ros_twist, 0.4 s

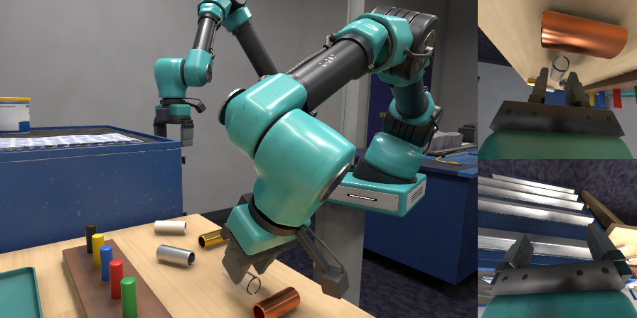R 500 -307 149, 0 0 -100, -8 100 0, 94. L 774 177 38, -12 -53 -84, 97 -22 0, 32. Camera 1110 440 257, -76 -63 -17, -64 77 1

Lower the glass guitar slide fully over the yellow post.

right_twist: {linear: {x: 0.000, y: 0.000, z: 0.000}, angular: {x: 0.00, y: 0.00, z: 0.00}}
right_gripper: {position: 0.094}
left_twist: {linear: {x: 0.000, y: -0.001, z: -0.035}, angular: {x: 0.00, y: 0.00, z: 0.01}}
left_gripper: {position: 0.031}
